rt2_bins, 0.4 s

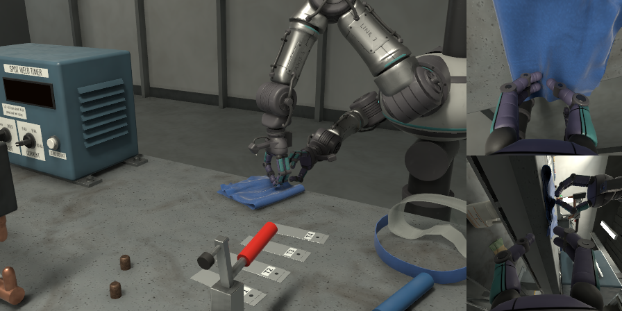R 266 180 865, 7 99 -14, 9 13 99, 22, tips 0 -17 96, 8 16 97, -8 16 97. L 249 293 887, 0 0 -100, 92 -39 0, 5, tips 0 8 94, 8 -8 96, -8 -9 95. Camera -191 1132 1272, 51 -79 -33, -84 -54 -2

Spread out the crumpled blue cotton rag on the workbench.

0 128 128 128 128 128 128 189 128 128 128 128 128 128 128 128 128 144 110 135 145 150 63 182 128 131 128 128 126 128 128 126 128
